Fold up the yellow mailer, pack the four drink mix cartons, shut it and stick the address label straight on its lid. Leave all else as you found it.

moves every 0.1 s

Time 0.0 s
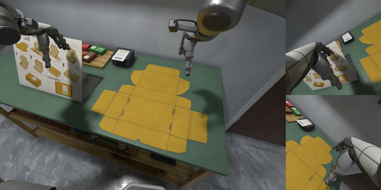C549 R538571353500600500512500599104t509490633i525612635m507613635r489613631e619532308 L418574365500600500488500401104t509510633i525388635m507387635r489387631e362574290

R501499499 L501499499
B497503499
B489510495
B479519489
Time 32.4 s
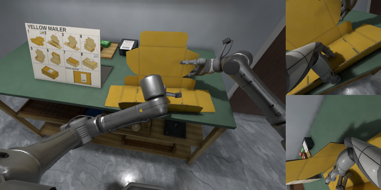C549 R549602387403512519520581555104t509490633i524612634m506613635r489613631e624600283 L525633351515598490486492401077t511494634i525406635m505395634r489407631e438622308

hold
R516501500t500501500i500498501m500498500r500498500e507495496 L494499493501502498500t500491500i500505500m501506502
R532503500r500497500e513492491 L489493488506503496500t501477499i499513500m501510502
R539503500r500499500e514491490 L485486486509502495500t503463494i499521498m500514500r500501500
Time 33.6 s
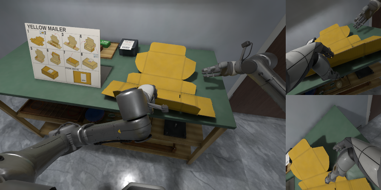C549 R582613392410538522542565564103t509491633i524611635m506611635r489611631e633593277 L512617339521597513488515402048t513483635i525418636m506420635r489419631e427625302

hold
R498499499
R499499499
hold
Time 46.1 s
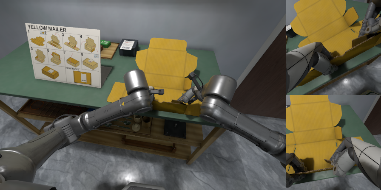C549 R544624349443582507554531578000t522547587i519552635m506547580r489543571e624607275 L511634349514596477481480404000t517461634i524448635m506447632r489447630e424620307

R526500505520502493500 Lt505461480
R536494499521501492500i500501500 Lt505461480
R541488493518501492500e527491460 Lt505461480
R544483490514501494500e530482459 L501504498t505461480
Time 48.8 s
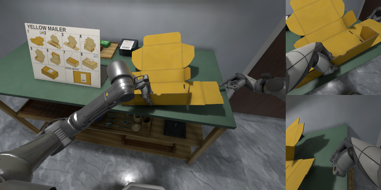C549 R605628377422561512522509597000t522547587i519552635m506547580r489543571e646584258 L510626349538586466474475407000t517460634i524446636m506446632r489448628e418622303

Rt496494529i499527505m499503521r500499512 Lt504467485
Rt491470545i500544504m499526545r499508538 Lt504467485
Rt488451538i505550499m500552548r499545557 Lt504468485
Rt490450517i506535496m501553531r499563545 Lt504468484
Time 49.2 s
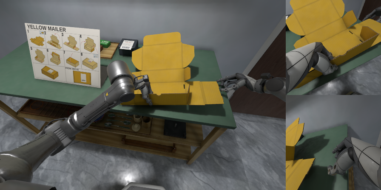C549 R605628377422561512522509597064t512511635i521599638m505583632r487566624e646584258 L510626349538586466474474407000t517460634i525446636m506446633r489447628e418622303

Rt495471502i505520496m501535510r501557520 Lt504467484
Rt498487498m501519501r501530501 Lt504467484
Rm500511500r501513498 Lt504468484r500495503
R497499499 Lt504466483i494524487m500506497
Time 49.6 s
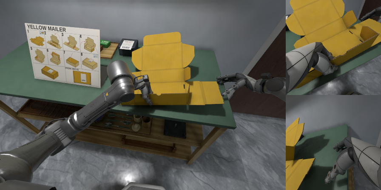C549 R605628377422561512522509597104t509491633i524612635m506612635r489612631e646584258 L510626349538586466474474407000t517460634i525446636m506446633r489447628e418622303

R487502501 Lt505463480i494526486m500507496
R476506503r500501500 Lt505463481
R469505505501500500500 L500502499500500501500t505463480
R468500505 L500505498502500503500t505463481
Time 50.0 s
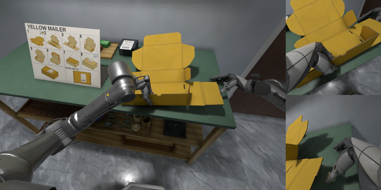C549 R595630379422561512522508597104t509490633i524612635m506613635r489614631e644586260 L510627349536587467475475407000t517460634i524446636m507446632r489447628e419622303

R471493505498500504500 L501509498503500506500t505463481
R476487504494500508500 L501511497504500509500t505463481i494526486
R477485504491501511500 L502513497504500511500t505463481
R477486505488501512500 L503514497505500512500t505463481
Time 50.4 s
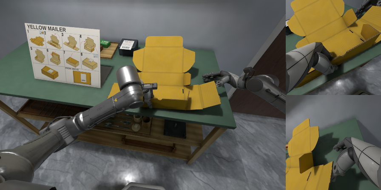C549 R584625381415552507521521596104t509490633i524612635m506613635r489613631e642587265 L510632348523594473479478405000t517460634i525446636m507446633r489446629e421621305

R476489506486501512500 L502513497504500510500t505463481r500497502
R476490507486502512500 L501510497503500508500t505463481
R483493504491502508500 L500507497t505463481
R493497501496501503500 L500506498499501502500t505463481i494525487
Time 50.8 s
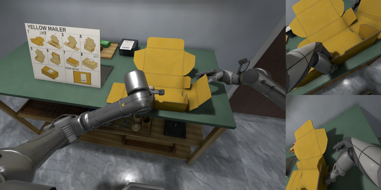C549 R576621383408540501518539590104t509489633i524612635m506613635r489613631e639588272 L511634348514597478482481404000t517459634i525446635m507446632r489446630e424620307

Lt505463481r500499501
Lt505463481
R498499501 Lt505463481
R489498505500496501500 L499506497t505463481
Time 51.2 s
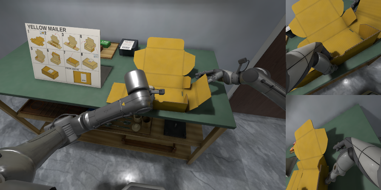C549 R576621384408540501517539590104t509489633i524612635m506613635r489613631e638588273 L511634349514597478481480404000t517460634i524447635m507446632r489446630e424620308

R478498510499491502500 Lt505462481
R472498512498489503500 Lt505463481
R471496511499490502500t500502501 Lt505463481
R476489501505493501500 Lt505463481
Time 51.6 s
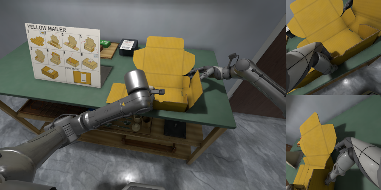C549 R565620387408536486502540591104t509489633i524612635m506613635r489613631e631590283 L511634348514597478481480404000t517460634i524447635m507446632r489446630e424620307

R482482490512497500500i501500500 Lt505462480i495522489m499505497r500502499
R488480480512499498500 Lt505462480
R491481476508499497500e516492482 Lt505462480
R492486474503498497500i501500500 Lt505462480m500506497
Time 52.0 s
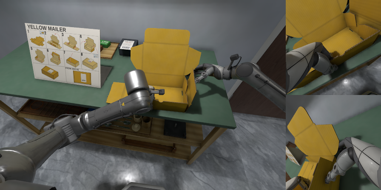C549 R560613379409540489501527596104t509491633i525612635m506613635r489613631e635589277 L511634348514597478481481404000t517460634i524447635m506446632r489447630e424620307

R492490473500498496500 Lt505462480
R488494475494501492500 Lt505462480
R485498479489506488500t500499500 Lt505462480
R481504486488515483500e500492507 Lt505462480
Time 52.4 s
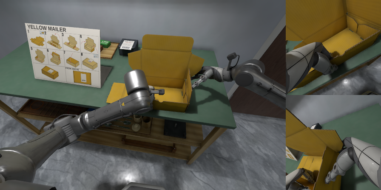C549 R556612370415551489510537592104t509490633i525611635m506613635r489613631e640582273 L511634348514596478481480404000t517460634i524447635m507446633r489447630e424620307

R480509493491523479500e489506515 Lt505462480
R480513496499524477500 Lt505462480
R480517496507519477500i500502499m500498500 Lt505462480
R483521496514513478500 Lt505462480r500501500
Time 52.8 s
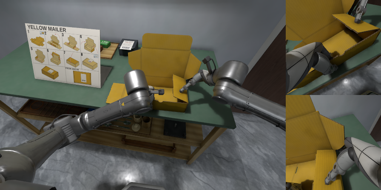C549 R551617370436575516549524584104t509489633i527614634m506613635r489613631e635588278 L511634349514596478481480404000t517460634i524447635m507446632r489447630e424620308

R487524496517508479500i498500500 Lt505462480
R495521498510513481500t500501500i498499500 Lt505462480
R502515501502521484500 Lt505462480r500502499
R503508503499517490500i498497501 Lt505462480
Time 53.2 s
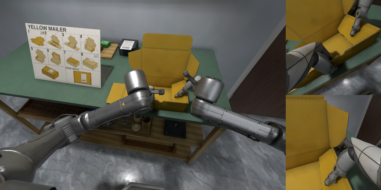C549 R552624370461585537570501572104t508487632i524609636m507612635r489613631e625600282 L511634349514596478481480404000t517460634i524447635m507446632r489447630e424620308

R501504502499507495500t500504501i500502499 Lt505462480
Lt505462480r500501500
Rt501506502i501504499 Lt505462480
Rt501506502 Lt505462480
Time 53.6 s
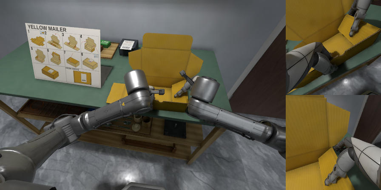C549 R552624370464586537572500570104t508487632i524609636m507612635r489613631e622601284 L511634349514596478481480404000t517460634i524447635m507446632r489447630e424620308

R501502501500501498500t501510503i501503499m500499500r500499500 Lt505462480r500502499
R501502500494503496500t502511502i501497500m500495500r500495500e495494512 Lt505462480
R501503499487505493500t502513501i500493500m500492500r500492500 Lt505462480
R502504497484512492500t502513500i500493499m500490500r500490500 Lt505462480
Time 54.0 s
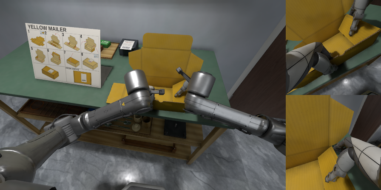C549 R552625369471591529576503565094t510495633i525604637m507606635r489607631e620599289 L511634349514596478481480404000t517460634i524447635m507446632r489447630e424620308

R503503495484518493500t502513500i500494498m500489500r500490500 Lt505462480
R503503494484520496500t501509501i500494499m500489500r500489500e472500524 Lt505462480
R502503495485519499500t500499500i500492500m500489500r500489500e485483525 Lt505462480
R502503496487517500500i500490500m500489500r500489500e499462527 Lt505462480
